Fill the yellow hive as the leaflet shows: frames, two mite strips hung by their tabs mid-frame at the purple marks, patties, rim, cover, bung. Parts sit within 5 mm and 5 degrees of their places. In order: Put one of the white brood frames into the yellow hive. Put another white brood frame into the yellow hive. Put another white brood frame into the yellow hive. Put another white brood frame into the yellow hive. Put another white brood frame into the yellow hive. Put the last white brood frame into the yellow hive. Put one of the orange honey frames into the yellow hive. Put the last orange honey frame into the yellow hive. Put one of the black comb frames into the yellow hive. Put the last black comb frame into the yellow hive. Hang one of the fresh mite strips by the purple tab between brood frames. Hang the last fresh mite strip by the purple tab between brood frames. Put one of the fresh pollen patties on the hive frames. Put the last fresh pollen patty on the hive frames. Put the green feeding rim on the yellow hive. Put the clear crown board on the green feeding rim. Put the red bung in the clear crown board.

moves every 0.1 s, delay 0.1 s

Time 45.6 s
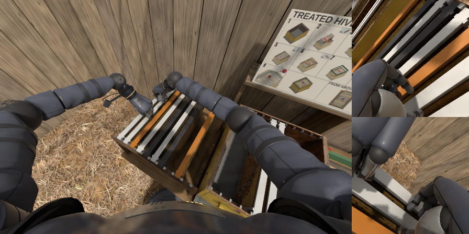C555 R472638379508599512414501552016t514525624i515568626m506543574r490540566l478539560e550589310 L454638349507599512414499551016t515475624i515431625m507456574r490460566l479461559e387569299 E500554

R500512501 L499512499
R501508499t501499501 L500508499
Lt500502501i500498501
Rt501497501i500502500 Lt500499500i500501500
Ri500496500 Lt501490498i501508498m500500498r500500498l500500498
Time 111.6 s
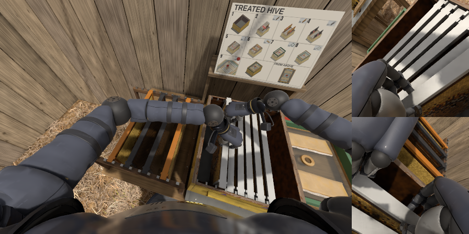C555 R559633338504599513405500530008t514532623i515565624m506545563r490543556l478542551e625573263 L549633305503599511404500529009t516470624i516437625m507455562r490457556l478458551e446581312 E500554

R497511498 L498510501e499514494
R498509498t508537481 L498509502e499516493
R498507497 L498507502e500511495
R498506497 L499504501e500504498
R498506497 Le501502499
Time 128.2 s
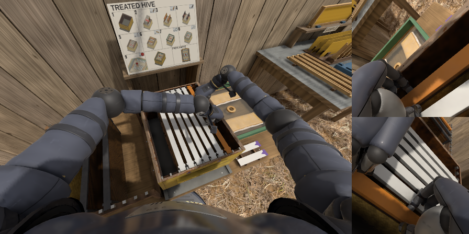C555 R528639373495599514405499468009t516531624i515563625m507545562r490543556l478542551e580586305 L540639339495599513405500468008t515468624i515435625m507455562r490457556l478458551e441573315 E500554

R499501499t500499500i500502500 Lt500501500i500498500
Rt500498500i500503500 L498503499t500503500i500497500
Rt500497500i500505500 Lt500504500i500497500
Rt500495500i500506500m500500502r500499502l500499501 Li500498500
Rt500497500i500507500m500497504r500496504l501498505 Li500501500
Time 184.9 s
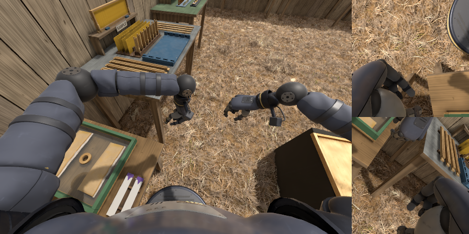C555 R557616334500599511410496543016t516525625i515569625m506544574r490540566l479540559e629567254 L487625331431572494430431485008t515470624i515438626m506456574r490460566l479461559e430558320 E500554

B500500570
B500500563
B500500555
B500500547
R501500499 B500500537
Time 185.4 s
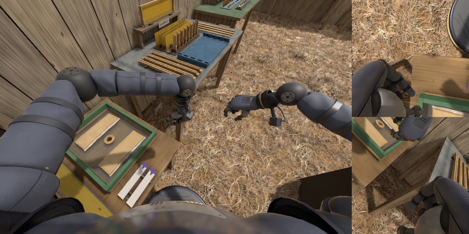C555 R557616334501599510410496543016t516525625i515569625m506544574r490540566l479540559e629567256 L487625331431572494429431485008t515470624i515438626m506456574r490460566l479461559e429558319 E500554

L501500500 B500500526
B500500514
R502500499500501500500 L502500499
hold
R501500499500500500500
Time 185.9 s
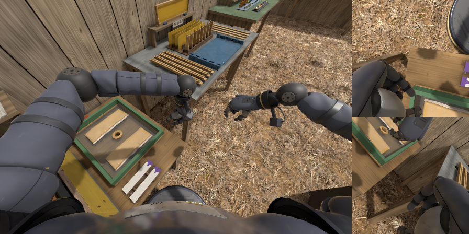C555 R558616333501599510410496543016t516525625i515569625m506544574r490540566l479540559e628566258 L487625330431572494429431485008t515470624i515438626m506456574r490460566l479461559e427558318 E500554

hold
hold
R500500500499502500500 L499503498
R500500500499505501500 L499507495500500501500
R500500500498509503500 L497515491499500502500
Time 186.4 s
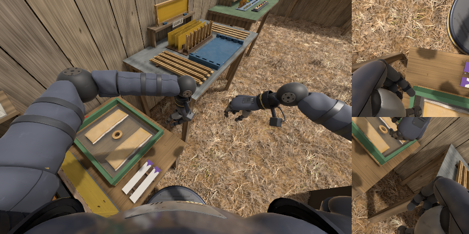C555 R558617333501600510411496545016t516525625i515569625m506544574r490540566l479540559e628566258 L487626330431572494430430485008t515470624i515438626m506456574r490460566l479461559e427558318 E500554

R500500500497513503500 L496521488499501503500
R500499501496516504500 L495525485499501503500
R500500501496517504500 L495527484499500504500
R501500501496517504500 L494527484499500504500
R501500500495517505500 L494528483499501503500
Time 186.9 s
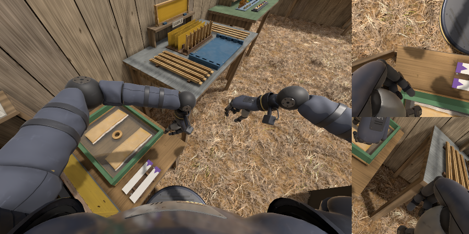C555 R558617334496600504426494567016t516525625i515569625m506544574r490540566l479540559e629565256 L485638323426567493434426487008t515470624i515438626m506456574r490460566l479461559e428565317 E500554

R501499500495518505500 L495528483499501503500
R500499501496518504500 L495528483498500504500e506514497
R501500501496518504500 L495528484498500504500e507513497
R501500500495518504500 L494528484499501503500
R501500500495518504500 L494528483499501503500
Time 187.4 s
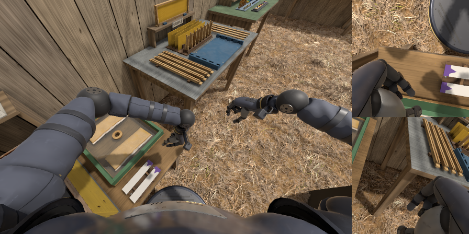C555 R558617334487599498453496588016t516525625i515569625m506544574r490540566l479540559e630565255 L481653314422561492439421490008t515470624i515438626m506456574r490460566l479461559e431573315 E500554

R500500500496517505500 L495527483499500504500
R500500500496517505500 L495527483499500504500
R501500500495518504500 L494528483499501503500
R501500500495518504500 L494528483499501503500
R500500500496517504500 L495528484499501504500
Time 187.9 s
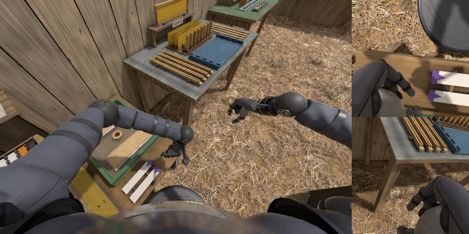C555 R558617334478597495484502599016t516525625i515569625m506544574r490540566l479540559e629565254 L478668305418556491445417492008t515470624i515438626m506456574r490460566l479461559e434583312 E500554

R501500500496517504500 L495529484499500504500
R501500500496517504500 L495530485499500503500e503526486
R500500500496513503500 L496534487499501502500e504528484
R499500500497509502500 L497537491499501501500
R500500500499505501500 L498530495
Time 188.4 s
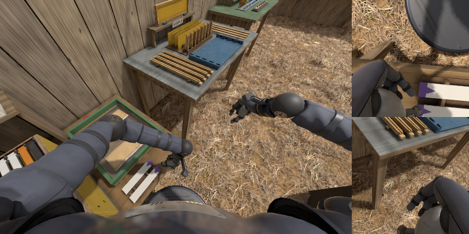C555 R558616334470595495511509599016t516525625i515569625m506544574r490540566l479540559e629567256 L476684297414550491450414495008t515470624i515438626m506456574r490460566l479461559e438595306 E500554

L499519498500500500500
L500509499
L500503500
hold
hold
hold
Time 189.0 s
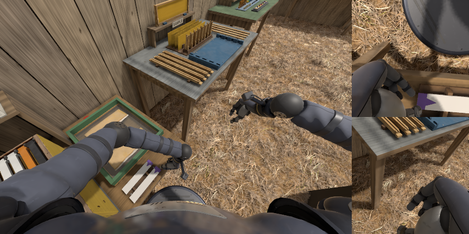C555 R558616334469595496514509599016t516525625i515569625m506544574r490540566l479540559e629567256 L476692296414550491450414495008t515470624i515438626m506456574r490460566l479461559e440600302 E500554

hold
hold
L499499500
hold
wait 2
L498506501
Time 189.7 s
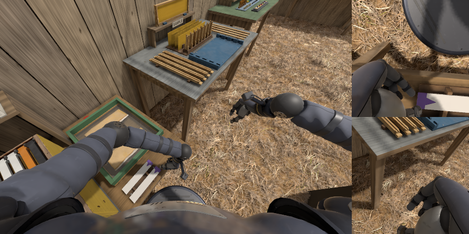C555 R558616334469595496514509599016t516525625i515569625m506544574r490540566l479540559e629567256 L475691296414550491450414495008t515470624i515438626m506456574r490460566l479461559e440600302 E500554

L495511501e498508493
L491512500e492512491
L487511500e489509493
L486508499
L487505499
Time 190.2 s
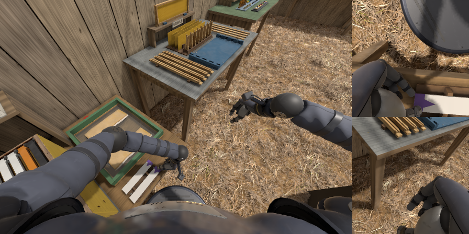C555 R558616334469595496514509599016t516525625i515569625m506544574r490540566l479540559e629567256 L471697296414550491450413495008t515470624i515438626m506456574r490460566l479461559e437604299 E500554

L490503499
L491503499
hold
hold
hold
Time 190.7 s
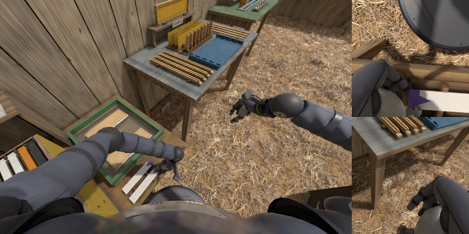C555 R558616334469595496514509599016t516525625i515569625m506544574r490540566l479540559e629567256 L467698296414550491450414495008t515470624i515438626m506456574r490460566l479461559e433604299 E500554

Lt500495500i501506500
hold
Lt500495500i500506500
Lt500496500i500506500
Lt500496500i501506500
Lt500496500i501505499
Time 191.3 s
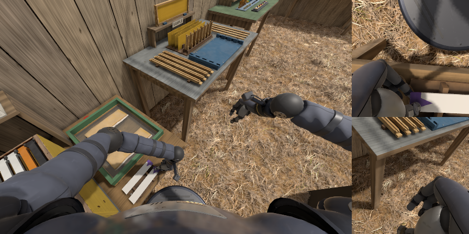C555 R558616334469595496514509599016t516525625i515569625m506544574r490540566l479540559e629567256 L467698296414550491450414495000t515463624i516445626m506457574r490460566l479461559e433604299 E500554

Lt500499500
Lt502485494i503516493m500500499r500500499l500500499
Lt504471486i506530485m500500497r500500497l500500497
Lt506463478i507537476l501500497
Lt506464479i506537475m500500497r500500497
